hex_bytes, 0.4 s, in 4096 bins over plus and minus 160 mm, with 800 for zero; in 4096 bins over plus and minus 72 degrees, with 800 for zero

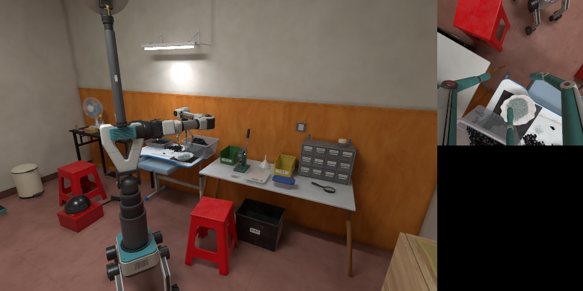R -286 624 1886, 0 100 0, -89 0 45, 104, tips 0 -58 200, 51 29 199, -51 29 200. Base. Camera 933, 0 32 95, 100 -1 0

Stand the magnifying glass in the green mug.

8008008008008008006758008008008008008008008008003448C7787
